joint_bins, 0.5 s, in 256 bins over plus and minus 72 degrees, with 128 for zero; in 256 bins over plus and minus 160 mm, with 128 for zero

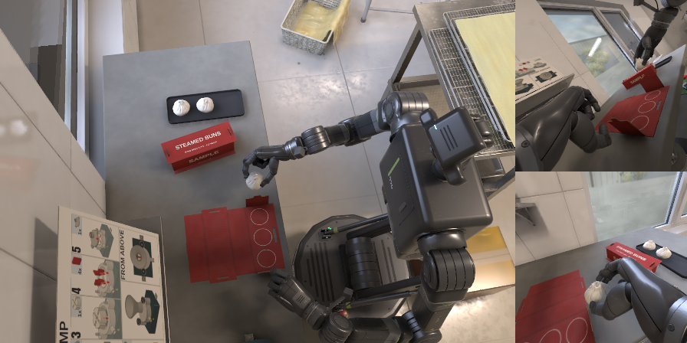R joints 9 21 -17 138 4 -80 78, 440 -144 119, 47 55 -69, 81 -57 10, 40, tips 15 18 124, 24 73 125, 6 74 126, -10 40 65, -21 39 59. L joints -5 18 10 125 77 -57 -46, 407 161 90, 48 -51 -72, -50 52 -70, 14, tips 17 -26 106, 17 -68 108, 6 -43 74, -9 -40 66, -21 -39 59. Torso joints 333. Base. Camera 519 437 1443, -6 -41 -91, -100 9 3

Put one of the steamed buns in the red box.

142 114 90 118 105 122 142 100 128 128 128 128 128 128 128 128 128 128 128 128 128 128 128 128 128 128 128 128 128 128 39 128 128 128 128 128 128 128 128 128 128 128 128 128 128 128 128 128 128 128
